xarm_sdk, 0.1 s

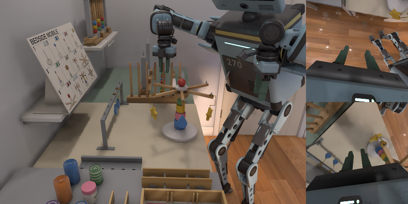R 438 -223 265, 0 0 -100, -51 86 1, 23. L 413 301 316, 0 0 -100, -65 -76 1, 50. Base. Camera 1137 737 653, -49 -75 -43, -83 55 -1
right.set_servo_cartesian([438.2, -223.1, 264.7, 179.7, -0.1, -149.1])
right.set_gripper_position(178)
left.set_servo_cartesian([413.4, 300.6, 315.8, 179.6, 0.0, -40.9])
left.set_gripper_position(387)
base.move(0.0, 0.0, 0.0)

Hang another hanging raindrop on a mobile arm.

right.set_servo_cartesian([475.8, -256.3, 251.9, 179.8, 0.2, -163.6])
left.set_servo_cartesian([413.5, 300.6, 315.8, 179.6, 0.0, -40.9])
